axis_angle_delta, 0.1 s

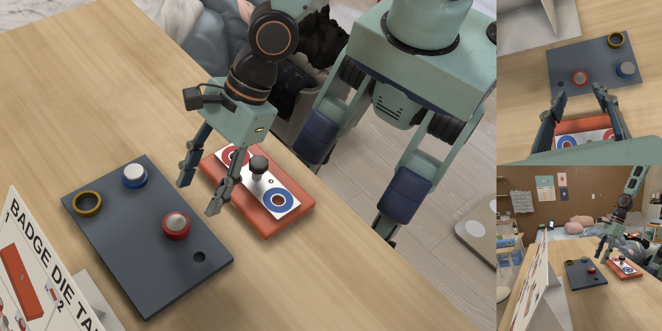R 527 -89 94, 44 -4 -90, -12 -99 -1, 62. Camera 862 232 751, -51 -36 -78, -65 75 8

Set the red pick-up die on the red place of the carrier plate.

position: 1.1 -0.3 -0.2; rotation: -0.18 -0.98 0.01 5.6
